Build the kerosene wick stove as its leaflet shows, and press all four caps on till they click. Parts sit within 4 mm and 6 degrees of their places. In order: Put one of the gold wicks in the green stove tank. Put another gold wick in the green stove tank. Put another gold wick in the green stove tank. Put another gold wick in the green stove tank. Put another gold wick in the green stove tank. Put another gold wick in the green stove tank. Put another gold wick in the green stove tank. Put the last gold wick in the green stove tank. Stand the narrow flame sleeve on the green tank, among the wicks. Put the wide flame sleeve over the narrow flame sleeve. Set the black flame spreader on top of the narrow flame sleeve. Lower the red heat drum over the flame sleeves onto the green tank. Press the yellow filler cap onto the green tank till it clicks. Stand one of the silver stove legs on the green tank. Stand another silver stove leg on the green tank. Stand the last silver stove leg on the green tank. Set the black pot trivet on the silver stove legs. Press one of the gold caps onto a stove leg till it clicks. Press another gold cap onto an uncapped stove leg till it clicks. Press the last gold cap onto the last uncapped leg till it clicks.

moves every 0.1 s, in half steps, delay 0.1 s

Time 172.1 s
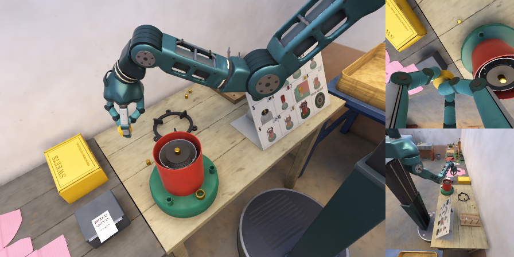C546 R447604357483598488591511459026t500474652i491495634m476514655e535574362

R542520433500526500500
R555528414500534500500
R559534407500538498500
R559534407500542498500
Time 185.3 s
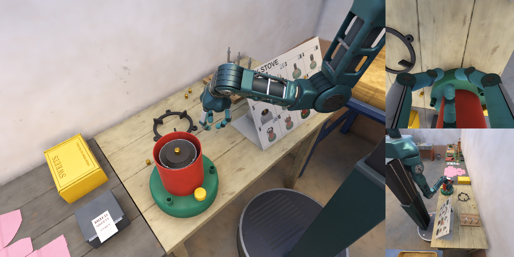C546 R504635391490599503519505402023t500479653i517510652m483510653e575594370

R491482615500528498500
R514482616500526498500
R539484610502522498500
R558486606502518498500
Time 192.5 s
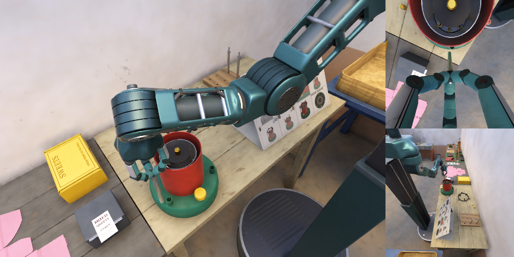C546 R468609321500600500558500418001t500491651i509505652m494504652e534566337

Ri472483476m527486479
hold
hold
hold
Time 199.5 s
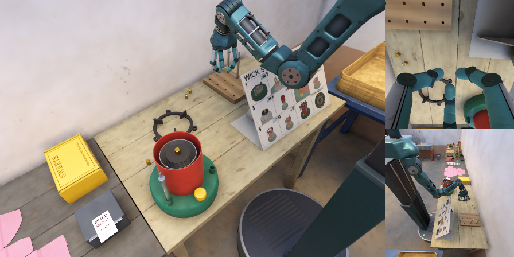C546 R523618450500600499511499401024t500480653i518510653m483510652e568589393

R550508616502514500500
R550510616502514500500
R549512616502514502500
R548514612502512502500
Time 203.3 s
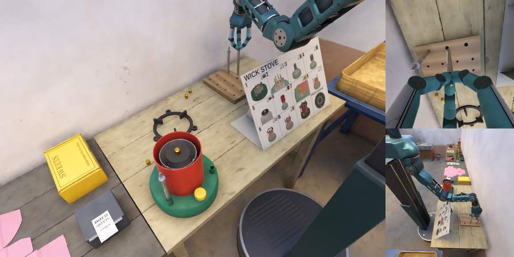C546 R542619489500600500497500400001t500494651i508505652m491505653e569581412

R464474383498480500500
R461480382498480500500t500519488i471485477m530483475
R460482384498480498500t500519487i471485476
R460482384498480498500i471485476
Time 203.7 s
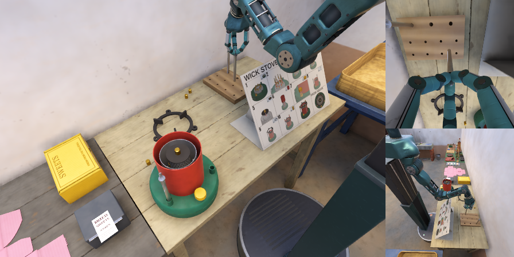C546 R534614464500600501511501401001t500494651i508505652m491505653e570588397

R462482384498478500500i471485476m531484474
R461484382498478500500i471485476m531484474
R461484380498480500500t500519488i471485477m531484475
R461486382498480498500i471485477m531484475
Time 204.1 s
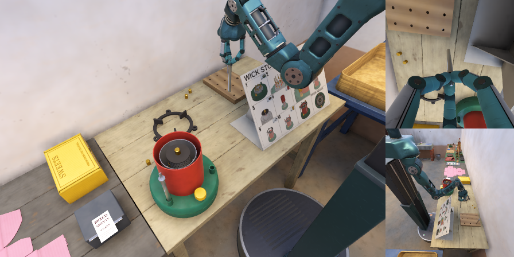C546 R525610439500600501527501404001t500494651i508505652m491505653e571592385

R461486382498480498500i471485476m531484474
R461488382498480500500i471486476m531484474
R463490381498480500500i471486477m531484474
R465492379498480500500i471486477m531484474
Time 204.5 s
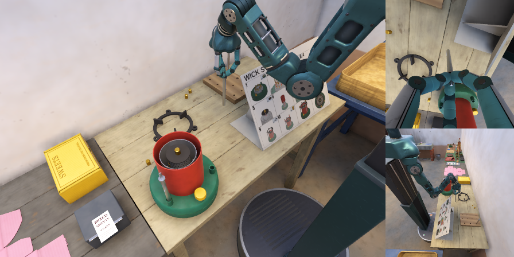C546 R517607413500600501541501409001t500494651i508505652m491505653e570593376

R465494379498480500500i471486477m531484474
R465496381498478500500i471486477m531484474
R467498380498478500500i471486477m531484474
R469502378498478498500i470486477m531484474
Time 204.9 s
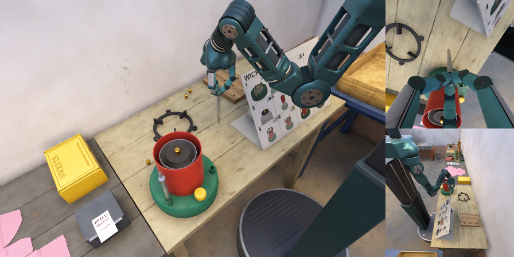C546 R510606387500600500555501416001t500494651i508505652m491505653e568593369

R471506379498480500500i470486477m531484474
R474510383500484500500i470486476m531484473
R477512388500486500500i470486476m531484473
R485510413498490500500i470486476m532484473
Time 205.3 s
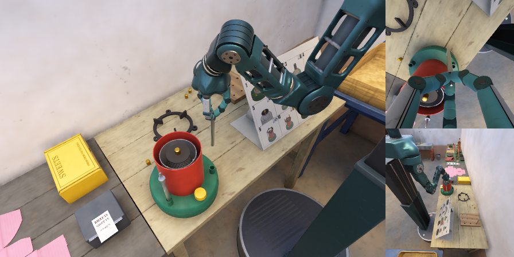C546 R504608362500600501566501425001t500494651i508505652m491505652e565591360

R491508443i470487476m532484474
R496504472i470487476m532484474
Ri470487477m532484474
Ri470487477m532484474
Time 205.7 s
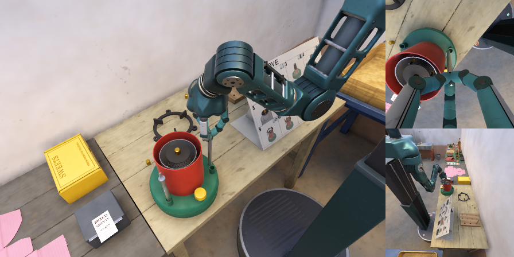C546 R502609351500600500568500427001t500494651i508505652m491505652e564591357

Ri470487476m532484473
R500500500t500518488i470487476m532484473
Ri470487476m532484473
R500504502498500498500i470487476m532484473
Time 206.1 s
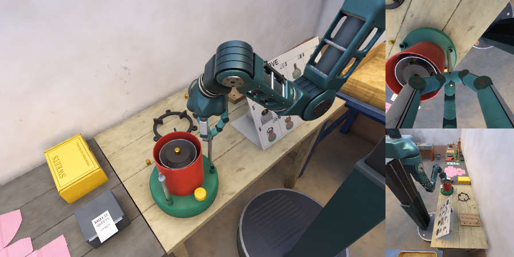C546 R502609351500600500568500427001t500494651i508505652m491505652e564591357

R502510508491500496500i470487476m532484473
R502514510489500496500i470487476m532484473
R502512508491500498500i470487476m532484473
R501514504i470487476m532484473
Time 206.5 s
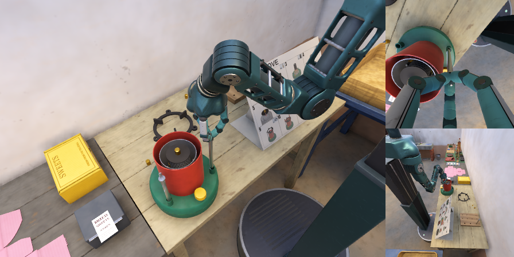C546 R503612352502600494568494427001t500494651i508505652m491505652e565591360

R500522502t499518489i470487476m532484473
R500526500i470487476m532484473
R500528500i470488476m532484473
R500520500i470488476m532484473
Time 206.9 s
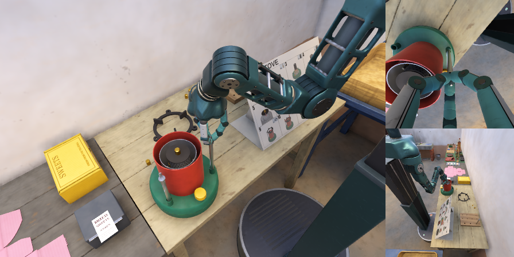C546 R503617352502600493568493427001t500494651i508505652m491505652e568592361

R500510500i470488476m532484473
Rt499518489i470488476m532484473
Rt499518489i470488476m532484473
Rt499518489i470488477m532484473
Rt500509495i483493490m518491489
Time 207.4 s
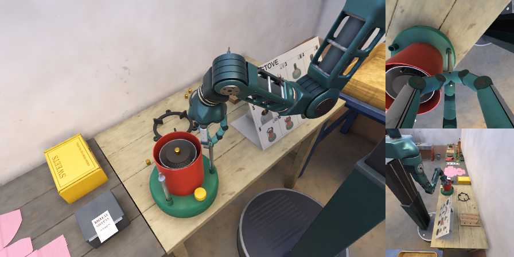C546 R503619352502600493568494427001t500494651i508505652m491505653e568592361

R500502500t500500499i499500500m501500500
Rt500499500i501500500m499500500
Rt500499500i501501500m499501500
Rt500498500i501501499m499501499
Rt500497500i502501499m499501499
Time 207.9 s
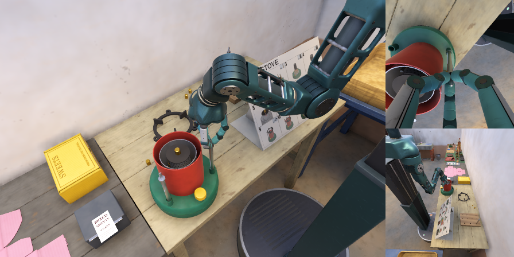C546 R503619352502600493568494427006t500491651i510506652m488507653e568592361

R500490500t500490500i508504499m493504499
R500470502t500490501i508505501
R503458512i506503501m496503500
R507458531
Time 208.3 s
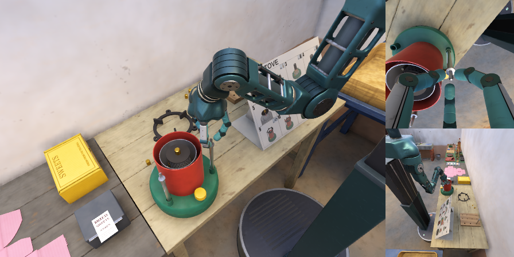C546 R503615353502600493568494427021t500482652i517510652m483510652e567592360

R519472555500504500500
R535494576502512500500t500499500
R553510589502520500500
R564516594502526500500
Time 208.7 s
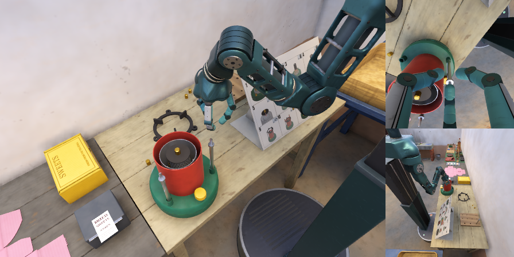C546 R510611368502600494562494422024t500480652i518510652m482510652e572593365

R559514581502524500500
R544510558502520500500
R524506534502512500500
R509504514
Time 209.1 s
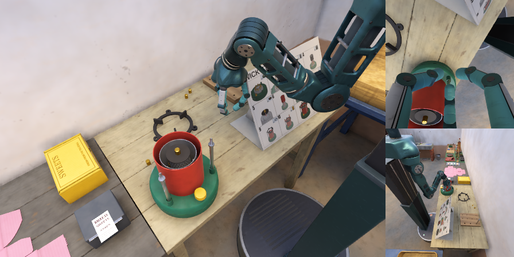C546 R520614382500600494550494413024t500480652i518510652m482510652e581595369

hold
hold
hold
B500500501
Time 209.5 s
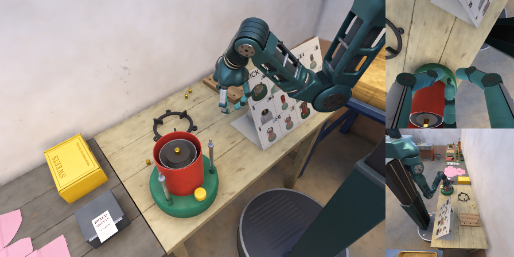C546 R520614382501600494549495413024t500480652i518510652m482510652e581595369

B505500509
B516500525
B527501543
R493502505 B535502556
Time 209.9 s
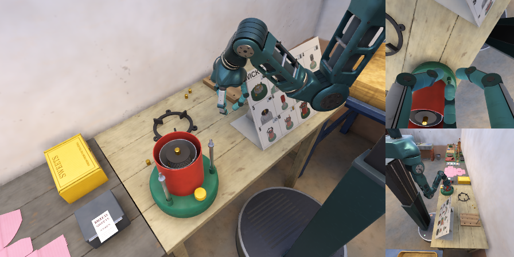C546 R516614381501600495555495417024t500480652i518510652m482510652e577595372

B539502562
B538502560
B533502552
B524501538
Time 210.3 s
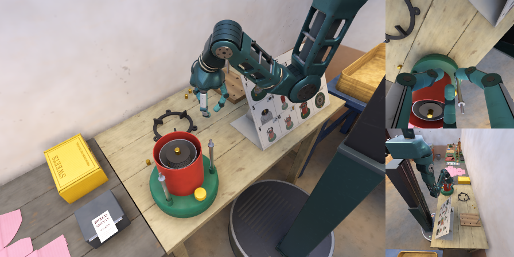C546 R502614380502600494568494427024t500480652i518510652m482510652e567595379

R506498494 B513500519
hold
R506498498
R504498500
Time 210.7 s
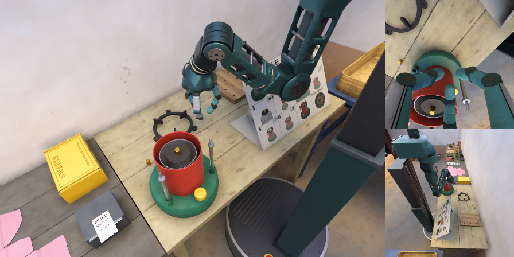C546 R499614378502600495572495430024t500480652i518510652m482510652e561595382

hold
hold
hold
hold
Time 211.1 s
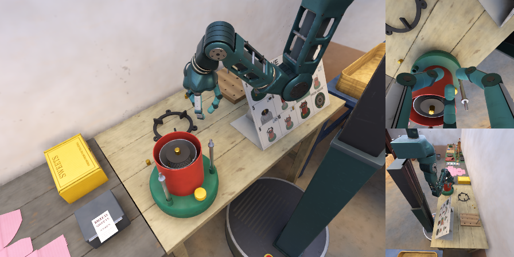C546 R499614378502600495572495430024t500480652i518510652m482510652e561595382

hold
hold
R500506500
R498520500e502518500
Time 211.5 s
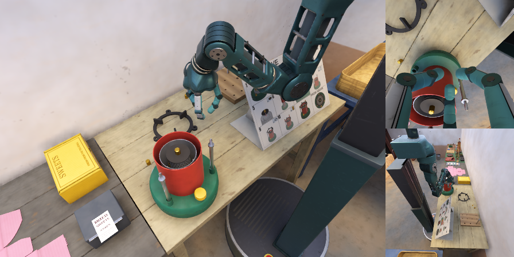C546 R499614378502600495572495430024t500480652i518510652m482510652e561595382

R500536500e500536500
R500542500e498544500
R500536500e496542500
R500524500e496530500
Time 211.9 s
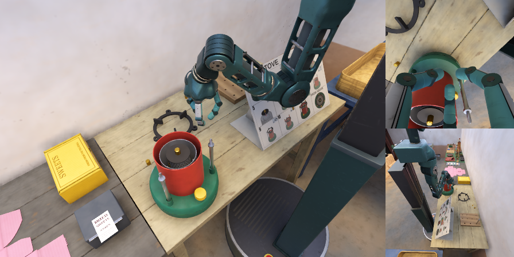C546 R499623378502600495572495430024t500480652i518510652m482510652e562604382

hold
hold
hold
hold
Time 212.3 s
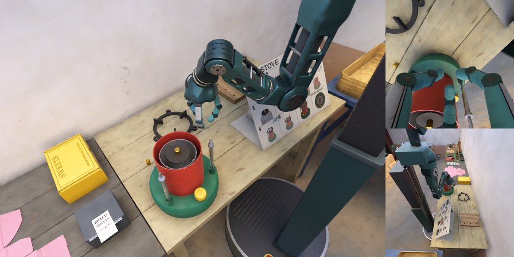C546 R499624378502600495572495430024t500480652i518510652m482510652e561605382

hold
R493496520500506500500
R481488541502512500500
R466480570502520500500
R454476593502524500500
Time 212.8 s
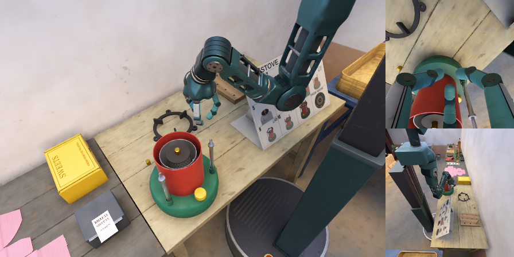C546 R497622384502600495567495426024t500480652i518510652m482510652e557604383

R449472605502528500500
R449470609502532500500
R449466611502532502500
R453462609504532502500
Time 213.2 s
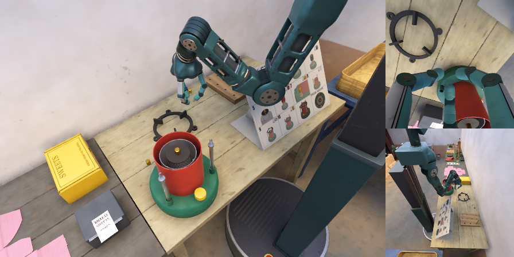C546 R487617404501600495552495415024t500480652i518510652m482510652e545601387

R459460610504534500500
R467462612502534500500
R481466617502532500500
R499472620502530500500
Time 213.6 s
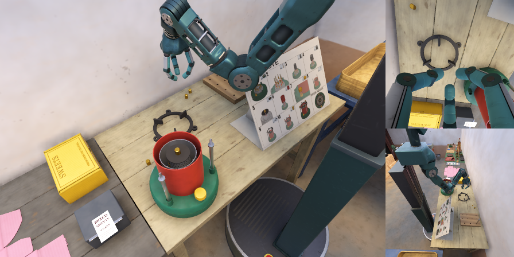C546 R478608428500600496530496405024t500480652i518510652m482510652e530594398

R523484620504526500500
R543494621504522500500
R559504616502518500500
R571512611502516500500
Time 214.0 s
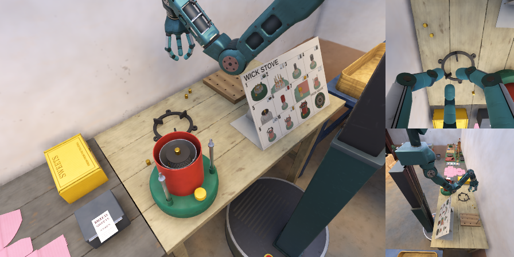C546 R483605457500600497508497400024t500480652i518510652m482510652e529588415

R578520605502514500500
R582526601502512500500
R586528598502512500500
R590532594502512500500
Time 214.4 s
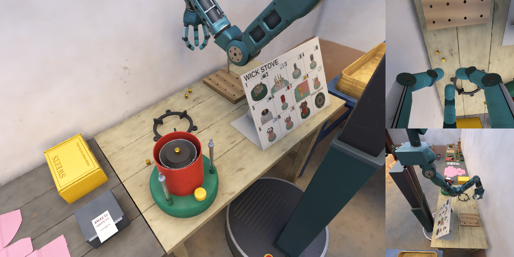C546 R498609478499600498499498400024t500480652i518510652m482510652e536588422

R591536590504510498500
R593538586504510498500
R593538582502510500500
R587536576502510500500
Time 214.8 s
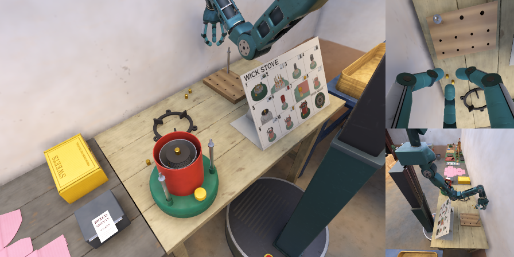C546 R518616498500600499491499400024t500480652i518510652m482510652e546588430

R569530558504508498500
R546520539
R521508517502502500500
R506502504
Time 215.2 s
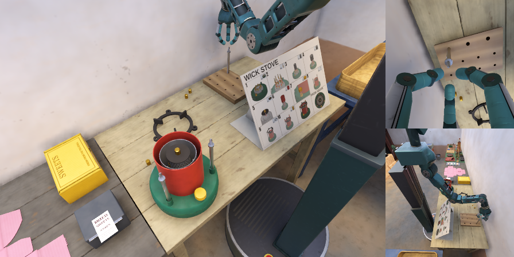C546 R534623511500600500485500401024t500480652i518510652m482510652e553587435

hold
hold
R498512500500500498500t500505500i496498500m504498500
R498526498
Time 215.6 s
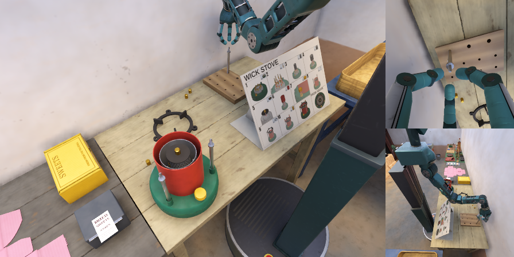C546 R534623511500600500485500401024t500480652i518510652m482510652e553587435

R498532498t500505500i496498500m504498500
R498530500t500505500i496497500m504498500
R500528500t500505500i496497500m504498500
R500524498t500505500i495497500m504498500
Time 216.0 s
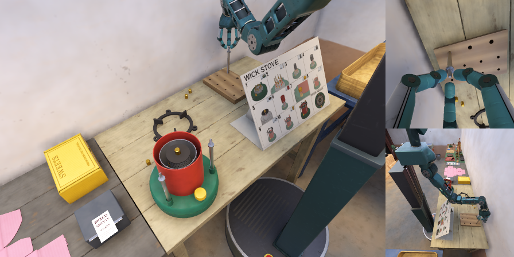C546 R534629511501600500485500401013t500486652i513508653m486508652e553588434

R500514500t500505500i495497500m504498500
R500504500t500505500i495497500m504498500
Rt500504498i494497497m506497497
Rt500512492i483490488m517490488
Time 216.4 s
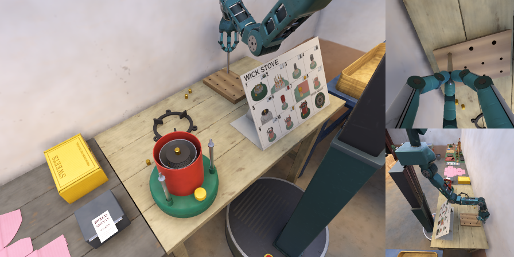C546 R534632511501600500485500401004t500491653i509505654m489506653e554588433

Rt500520486i473485478m527485479
R500496500t500523484i471484475m528484476
R500478500t500521486i472484476m528484477
R498456500
